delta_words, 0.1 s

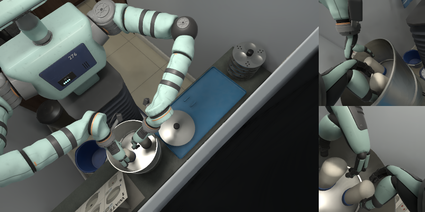R -192 715 76, 0 100 0, 50 0 -87, 52, tips 9 5 104, 18 70 105, 4 71 105. L -120 714 137, 0 100 0, 74 0 67, 52, tips 10 -7 104, 19 -72 106, 3 -71 105. Base. Camera 989, -7 93 36, 100 7 0

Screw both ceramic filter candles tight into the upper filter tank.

R up 32 away 1 tipaway 0 open 5t503499500i500504500m500503500 L up 32 tipaway 0 open 6t502503500i499498500m500497500 B500500500
